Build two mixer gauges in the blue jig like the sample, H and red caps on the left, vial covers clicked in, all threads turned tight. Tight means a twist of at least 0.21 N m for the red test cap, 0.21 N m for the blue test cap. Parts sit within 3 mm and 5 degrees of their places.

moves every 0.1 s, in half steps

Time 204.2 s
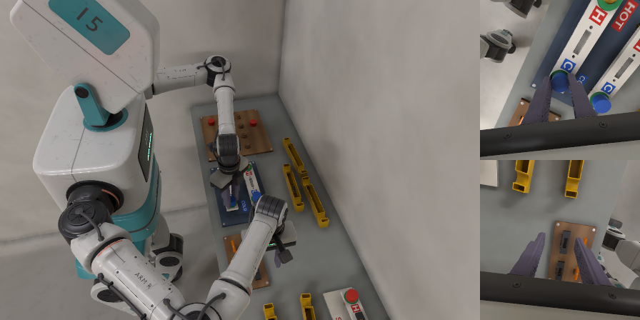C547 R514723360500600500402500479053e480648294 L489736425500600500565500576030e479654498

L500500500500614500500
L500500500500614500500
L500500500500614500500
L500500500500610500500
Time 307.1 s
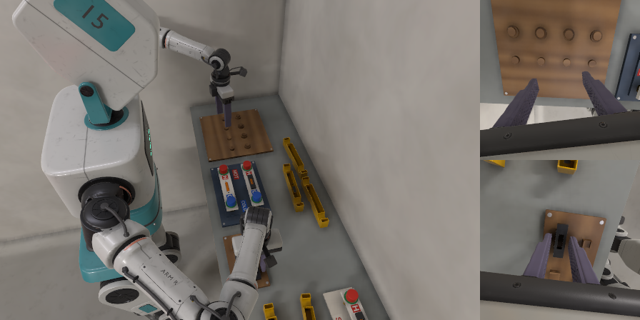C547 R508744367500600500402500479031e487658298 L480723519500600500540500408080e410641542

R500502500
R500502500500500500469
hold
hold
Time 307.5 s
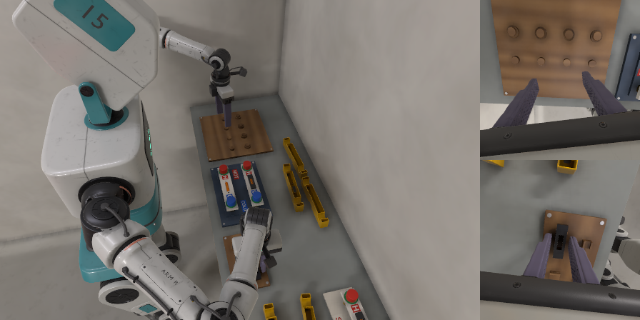C547 R508744367500600500402500479031e487658298 L480723519500600500540500408080e410641542

hold
hold
hold
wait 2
R500486500
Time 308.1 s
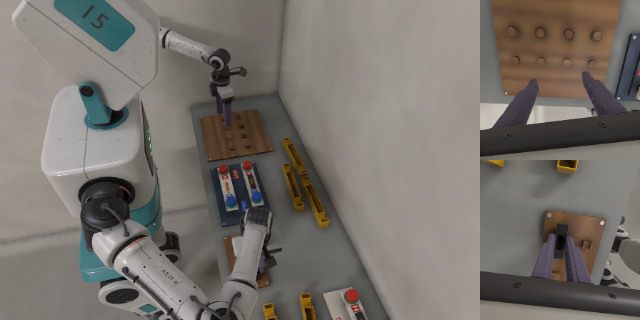C547 R508744367500600500402500479018e487658298 L480723519500600500540500408080e410641542

R500470502
R496448512
R491432527e514468511
R485432550e531474536
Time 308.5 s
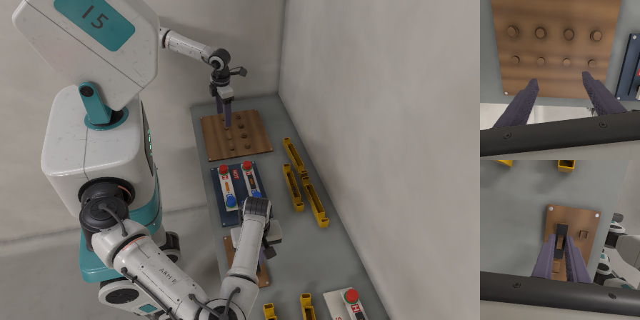C547 R507736369500600500402500480018e489654298 L480722519500600500540500408080e410641542

R478444573e543482556
R470464596
R467480612
R466492620
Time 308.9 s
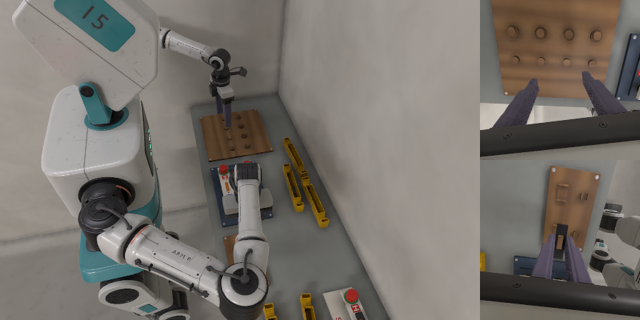C547 R501725391500600499402500479018e500652316 L480723519500600501540500408080e410641542

R461500621
R461502621
R463500622
R466500618
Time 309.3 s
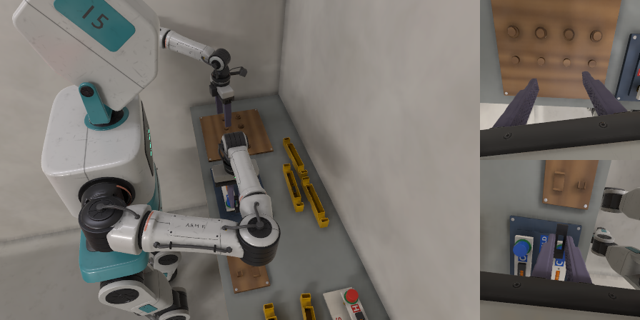C547 R493725418500600499402500480018e506654345 L480722519500600501540500408080e410641542

R467504612
R472518597
R477532575
R485538550
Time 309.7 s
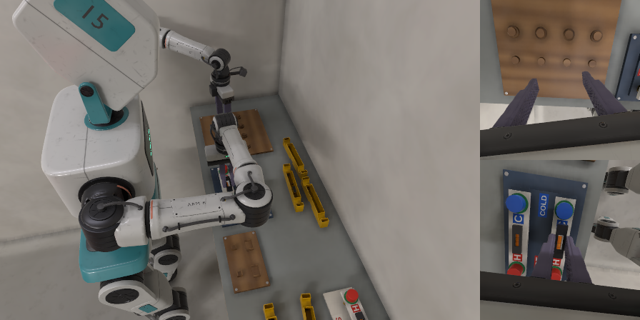C547 R486728439500600499402499480018e504657367 L480723519500600501540500408080e410641542

R493538531
R497530516
R501518504
hold
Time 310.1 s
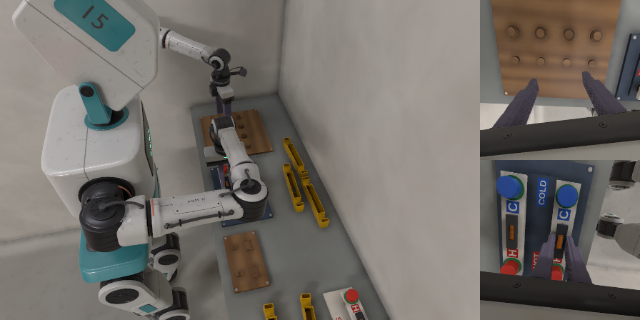C547 R485735443500600500402500479018e502660371 L480723519500600500540500408080e410641542

hold
hold
hold
R500502500
R498504500
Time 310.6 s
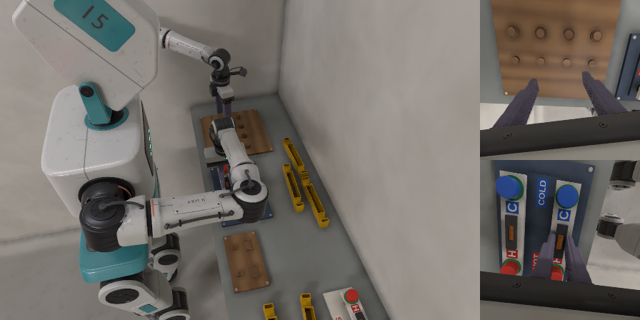C547 R485735443500600500402500479018e502660371 L480723519500600500540500408080e410641542

R498506500
R500506500
R500506500
R500506500
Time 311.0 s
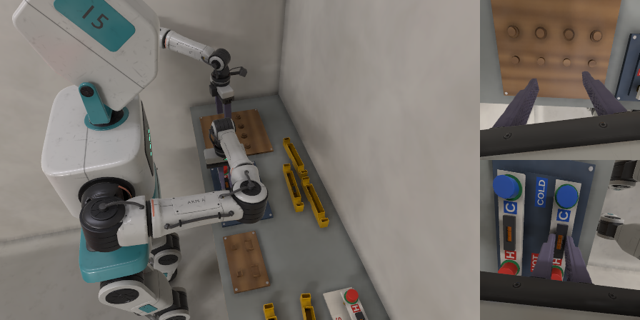C547 R485736443500600500402500479018e502661371 L480723519500600500540500408080e410641542

R500504500
R500504500
hold
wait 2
R500506500
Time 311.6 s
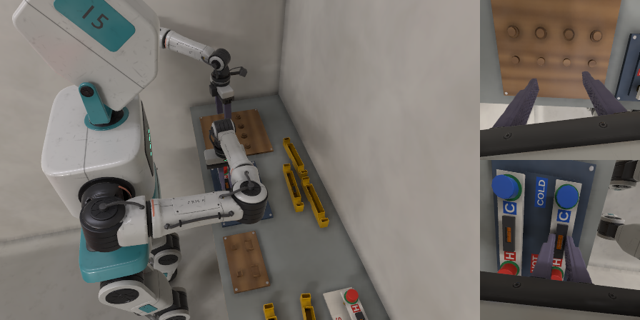C547 R485737443500600500402500479018e502661371 L480723519500600500540500408080e410641542

R500512500
R500516500
R500520500
R500524500
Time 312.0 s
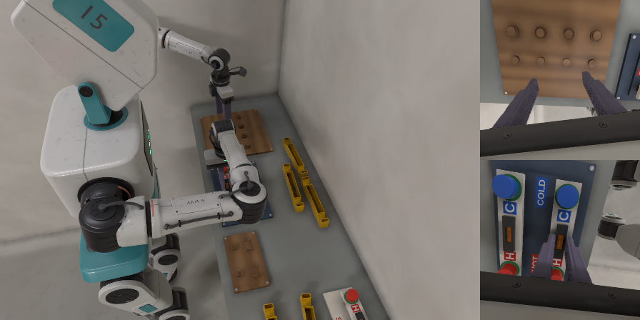C547 R485737443500600500402500479018e502661371 L480722518500600501540500408080e410641542

R500526500
hold
R500524500
R500518500
R500510500
R500504500
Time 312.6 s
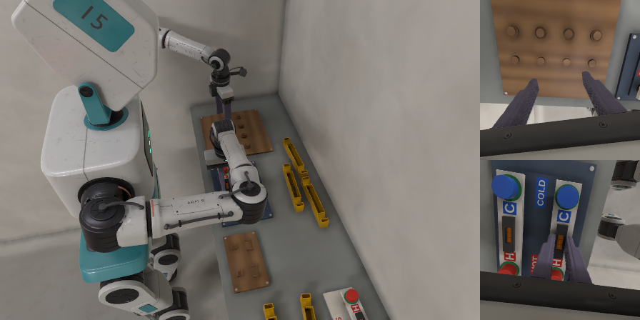C547 R485738443500600500402500479018e502661371 L480723518500600500540500408080e410641542

R500500500502500500512
R500498500
hold
hold
hold
